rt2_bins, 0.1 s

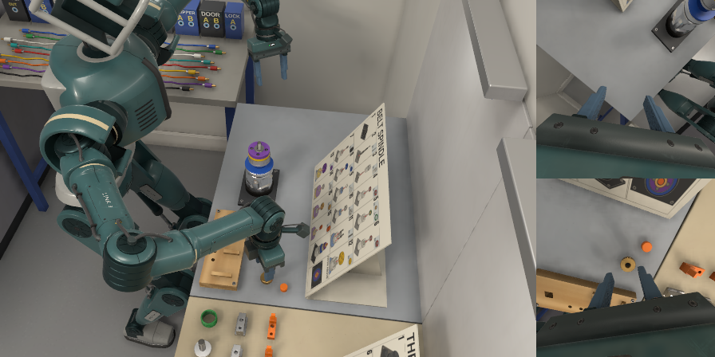R 440 -285 50, -1 0 -100, 51 -86 0, 42. L 386 258 181, 13 -22 -97, -87 -50 0, 66. Base. Camera 517 -911 1103, -8 65 -76, 99 13 1

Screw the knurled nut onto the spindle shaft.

0 128 128 128 128 128 128 157 128 128 128 128 128 128 103 128 128 128
